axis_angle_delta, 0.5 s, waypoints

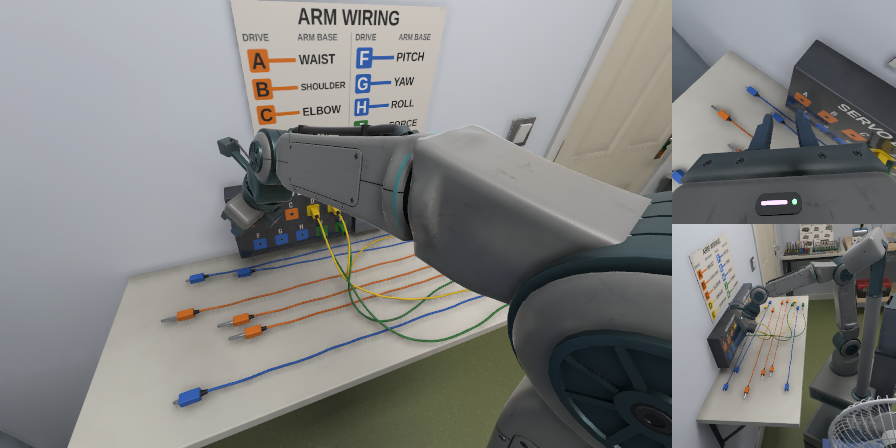R 416 386 156, 33 53 -78, 91 -40 11, 32. Base. Head 6 36. Camera 10 159 464, 81 9 -58, 11 -99 0

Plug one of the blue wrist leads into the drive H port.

position: -2.9 11.8 -10.9; rotation: 0.19 -0.17 0.97 27.8; gripper: 3.2
base: 0.0 0.0 0.0
